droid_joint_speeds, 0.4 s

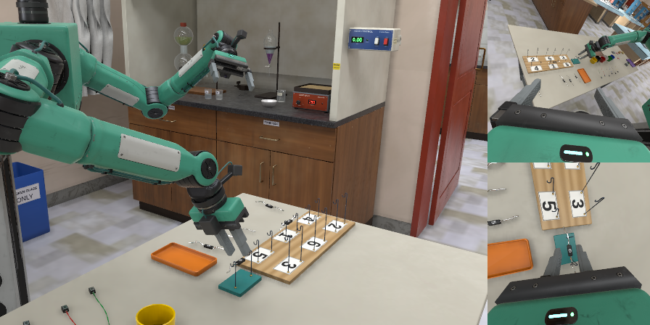R joints 66 91 -93 118 -118 44 -6, 477 -494 83, 43 4 -90, 64 -72 28, 30. L joints 55 27 -31 98 -81 83 -19, 600 53 361, -4 -87 -50, -96 -11 26, 110. Torso joints 670. Camera 253 -1374 560, 25 92 -30, 97 -25 1

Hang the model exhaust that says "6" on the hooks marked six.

[-0.07, -0.06, -0.04, -0.08, -0.13, -0.08, 0.10, 0.73, 0.00, 0.00, 0.00, 0.00, 0.00, 0.00, 0.00, 0.00, 0.000]
